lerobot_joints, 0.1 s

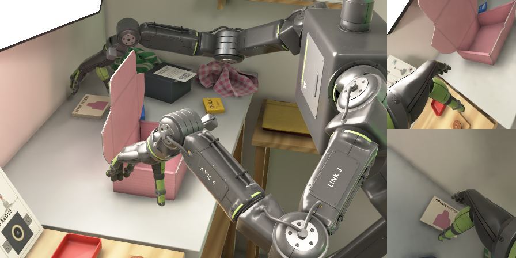R joints 50 44 -33 69 41 -66 22, 631 -426 55, 2 -1 -100, 97 -23 2, 96, tips 15 -12 123, 21 106 124, 4 106 125, -13 107 122, -28 103 103. L joints 47 49 -41 116 66 -72 1, 473 160 121, 8 -1 -100, -66 74 -7, 96, tips 15 12 123, 21 -106 124, 4 -106 125, -13 -107 122, -28 -104 102. Torso joints 382. Base. Camera 443 1236 856, -6 -87 -48, -100 5 3
{"right_j1.pos": 50.1, "right_j2.pos": 44.1, "right_j3.pos": -33.4, "right_j4.pos": 68.7, "right_j5.pos": 40.6, "right_j6.pos": -65.8, "right_j7.pos": 21.8, "right_grip.pos": 100, "right_thumb_x.pos": 14.9, "right_thumb_y.pos": -12.2, "right_thumb_z.pos": 122.9, "right_index_x.pos": 21.0, "right_index_y.pos": 105.5, "right_index_z.pos": 124.1, "right_middle_x.pos": 3.8, "right_middle_y.pos": 106.4, "right_middle_z.pos": 125.4, "right_ring_x.pos": -12.6, "right_ring_y.pos": 106.6, "right_ring_z.pos": 121.6, "right_little_x.pos": -27.9, "right_little_y.pos": 103.0, "right_little_z.pos": 103.0, "left_j1.pos": 46.7, "left_j2.pos": 49.0, "left_j3.pos": -40.5, "left_j4.pos": 115.7, "left_j5.pos": 66.1, "left_j6.pos": -72.2, "left_j7.pos": 1.2, "left_grip.pos": 100, "left_thumb_x.pos": 14.8, "left_thumb_y.pos": 12.1, "left_thumb_z.pos": 123.0, "left_index_x.pos": 21.0, "left_index_y.pos": -106.0, "left_index_z.pos": 124.1, "left_middle_x.pos": 3.9, "left_middle_y.pos": -106.0, "left_middle_z.pos": 125.1, "left_ring_x.pos": -12.5, "left_ring_y.pos": -106.7, "left_ring_z.pos": 121.6, "left_little_x.pos": -28.5, "left_little_y.pos": -104.4, "left_little_z.pos": 102.2, "t1.pos": 382.5, "forward.pos": 0.0, "left.pos": 0.0, "turn_left.pos": 0.0}

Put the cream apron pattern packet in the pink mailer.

{"right_j1.pos": 48.3, "right_j2.pos": 42.9, "right_j3.pos": -33.7, "right_j4.pos": 66.4, "right_j5.pos": 39.6, "right_j6.pos": -62.1, "right_j7.pos": 21.0, "right_grip.pos": 100, "right_thumb_x.pos": 14.9, "right_thumb_y.pos": -12.5, "right_thumb_z.pos": 123.3, "right_index_x.pos": 21.0, "right_index_y.pos": 105.7, "right_index_z.pos": 124.1, "right_middle_x.pos": 4.2, "right_middle_y.pos": 106.4, "right_middle_z.pos": 124.9, "right_ring_x.pos": -12.6, "right_ring_y.pos": 107.3, "right_ring_z.pos": 121.5, "right_little_x.pos": -27.7, "right_little_y.pos": 103.6, "right_little_z.pos": 102.8, "left_j1.pos": 46.7, "left_j2.pos": 49.0, "left_j3.pos": -40.5, "left_j4.pos": 115.8, "left_j5.pos": 66.1, "left_j6.pos": -72.2, "left_j7.pos": 1.2, "left_grip.pos": 100, "left_thumb_x.pos": 15.5, "left_thumb_y.pos": 12.0, "left_thumb_z.pos": 123.5, "left_index_x.pos": 21.1, "left_index_y.pos": -106.0, "left_index_z.pos": 124.3, "left_middle_x.pos": 3.8, "left_middle_y.pos": -106.0, "left_middle_z.pos": 125.1, "left_ring_x.pos": -12.5, "left_ring_y.pos": -106.9, "left_ring_z.pos": 121.6, "left_little_x.pos": -28.4, "left_little_y.pos": -104.5, "left_little_z.pos": 102.2, "t1.pos": 382.5, "forward.pos": 0.0, "left.pos": 0.1, "turn_left.pos": 0.0}
